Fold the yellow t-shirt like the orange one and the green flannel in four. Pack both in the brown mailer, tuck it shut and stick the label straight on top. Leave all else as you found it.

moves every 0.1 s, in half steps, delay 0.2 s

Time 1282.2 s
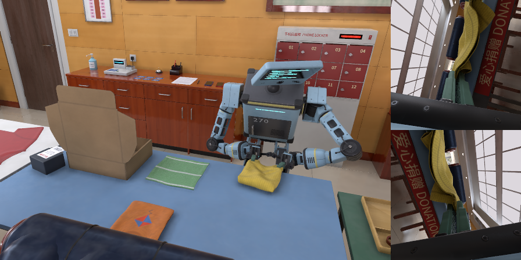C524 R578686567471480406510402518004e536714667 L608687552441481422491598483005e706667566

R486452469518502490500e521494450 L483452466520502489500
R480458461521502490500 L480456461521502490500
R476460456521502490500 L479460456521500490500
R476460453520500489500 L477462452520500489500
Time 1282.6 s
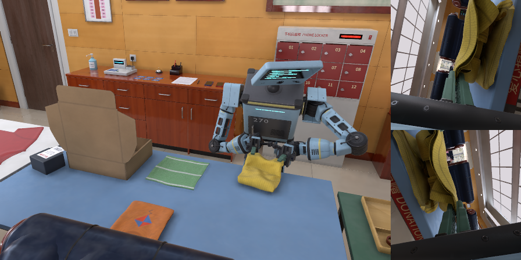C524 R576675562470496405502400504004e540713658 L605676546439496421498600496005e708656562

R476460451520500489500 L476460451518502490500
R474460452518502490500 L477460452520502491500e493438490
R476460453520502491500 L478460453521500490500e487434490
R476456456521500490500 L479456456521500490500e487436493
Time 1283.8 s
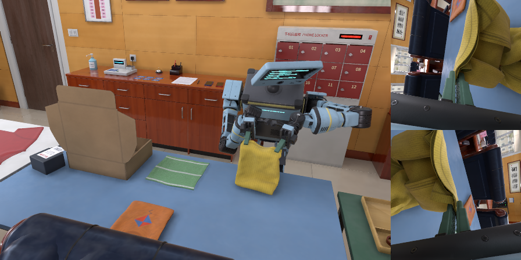C524 R560646532473544414479410461004e551687613 L590647516442544431521590539005e699618559

R474500449510502496500 L473502448511502494500
R470506445508502497500 L473506445508502497500
R469508444507500496500 L471510444508500497500
R469514441507500496500 L469514441507500496500
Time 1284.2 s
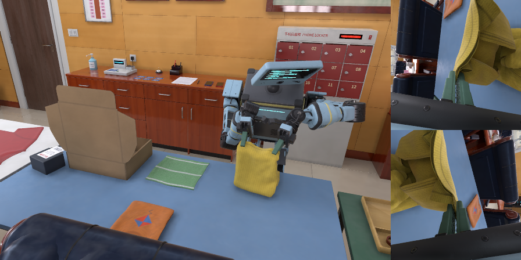C524 R553644520475555420473417451004e550675605 L583645503445556437528583549005e687613558

R470516445507500496500 L469518444507500496500
R480512466504500496500 L481514465
L496504490501500499500
R500498500
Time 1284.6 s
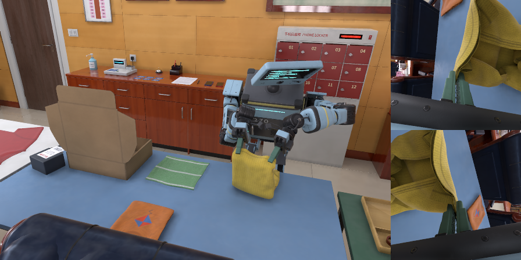C524 R547647508477561424470421446004e549669602 L576649491447560441530579554005e675616557

L501498501
hold
hold
hold
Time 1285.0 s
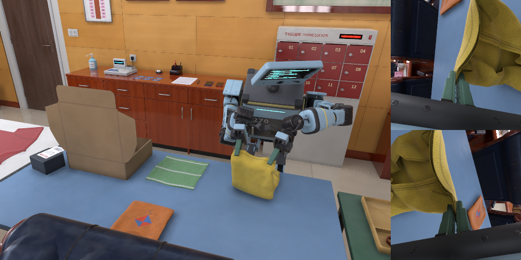C524 R546647508478561424470421446004e549669602 L577649491447561441530579554005e675616557

hold
R513492524499500501500 L513492524499500501500e525486503
R527486546496500504500 L526484548496500501500e548476505
R534490556494500503500 L534488556494500503500e557484505
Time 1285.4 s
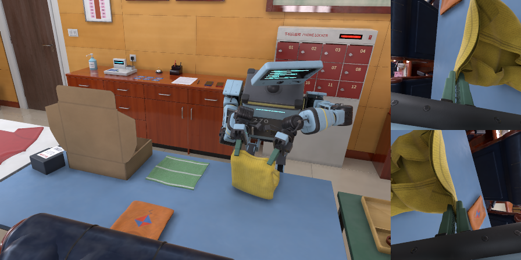C524 R546647508478561424470421446004e549669602 L576649491447561441530579554005e675616557

R530502555494500503500 L531504554494498503500e554496505
R527520549493500504500 L527520549493498504500
R526532548493500504500 L524530549493500504500
R524536547492500506500 L524536547492500506500
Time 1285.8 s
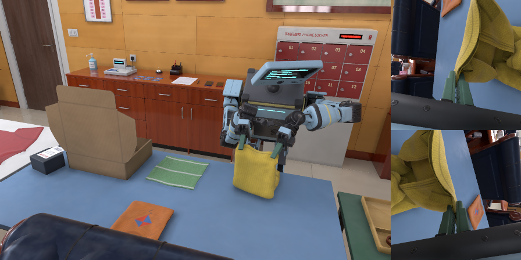C524 R553646520476556420473417451004e550679607 L584648503446556437527582550005e689614558

R523538545492500506500 L523538545490498504500
R523540542490498504500 L523540542490498504500
R521540541489498506500 L521540541489500506500
R521544538489500506500 L523544539489500506500
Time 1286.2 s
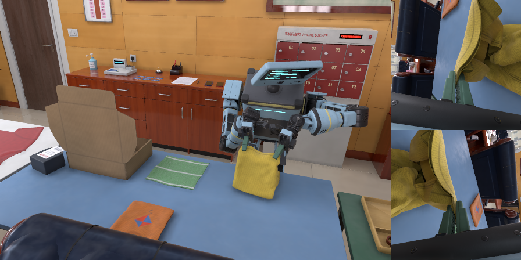C524 R558653529474550417476414456004e551688614 L588654513444550434524586545005e696619558

R521546538489500506500 L521546538489500506500
R520546537490500507500 L520546537489500506500e520542503
R519546535492498506500 L519548535489500506500e514538503
R519548532490498504500 L517550534490498504500e511546503
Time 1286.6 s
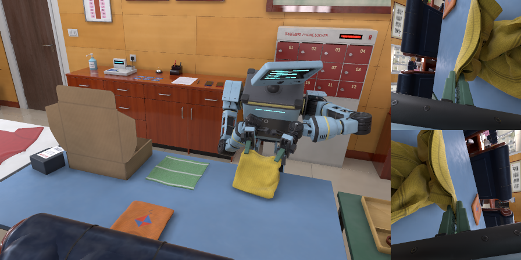C524 R564663539472540413481409464004e549701629 L594665523442540429520591536005e703630558

R517552531492500503500 L516552532493500504500e510550504
R516554530493500504500 L516552530493500504500e511548506
R513550527493500504500 L514552525493500504500e507546507
R509530517494500503500 L507532516494500503500
